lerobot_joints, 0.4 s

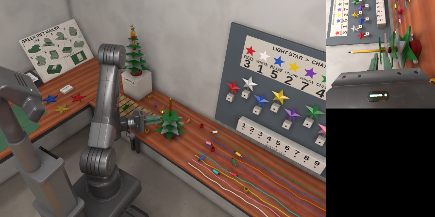R joints -22 53 138 -112 92 98, 444 -38 140, 70 -71 -4, -5 0 -100, 13. Torso joints 427. Base. Camera -365 -581 1112, 62 39 -68, 53 -85 0
{"j1.pos": -22.4, "j2.pos": 53.4, "j3.pos": 138.0, "j4.pos": -112.3, "j5.pos": 92.3, "j6.pos": 98.5, "grip.pos": 12, "t1.pos": 426.6, "forward.pos": 0.0, "left.pos": 0.0, "turn_left.pos": 0.0}

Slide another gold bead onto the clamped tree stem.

{"j1.pos": -14.8, "j2.pos": 39.2, "j3.pos": 141.5, "j4.pos": -105.8, "j5.pos": 71.1, "j6.pos": 70.6, "grip.pos": 12, "t1.pos": 426.6, "forward.pos": 0.0, "left.pos": 0.0, "turn_left.pos": 0.0}
